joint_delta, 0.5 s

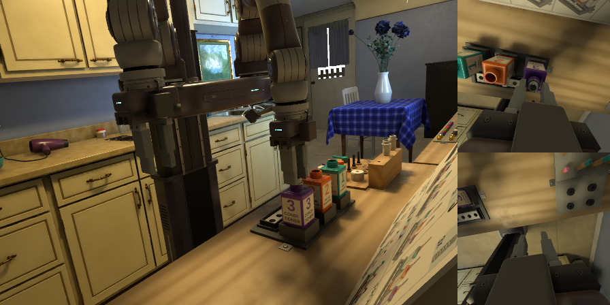R joints 39 21 19 124 0 15 -40, 285 -374 228, -1 1 -100, 1 -100 -1, 30. L joints -43 48 26 75 -1 31 45, 391 -120 141, 1 1 -100, 2 -100 -1, 32. Torso joints 877. Base. Camera 715 -634 347, -69 69 -23, 72 68 -11

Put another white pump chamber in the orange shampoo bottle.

R499500500500500500501500 L578377533615501474422500 B500500500
